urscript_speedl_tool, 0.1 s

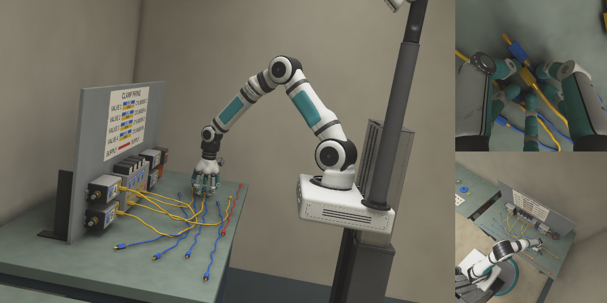R -19 546 1899, 0 100 4, 1 4 -100, 39, tips 0 -34 146, 23 -8 147, 14 19 146, -14 20 147, -23 -8 146. Base. Camera 565, 3 19 98, 99 -15 0

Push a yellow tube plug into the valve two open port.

speedl(in_tool([0.003, -0.012, -0.027, 0.07, 0.02, -0.18]), a=5)
rq_move(195)
set_thumb([0.000, 0.000, 0.000])
set_index([0.000, 0.000, 0.000])
set_middle([0.000, 0.000, 0.000])
set_ring([0.000, 0.000, 0.000])
set_little([0.000, 0.000, 0.000])
set_base([0.000, 0.000, 0.00])
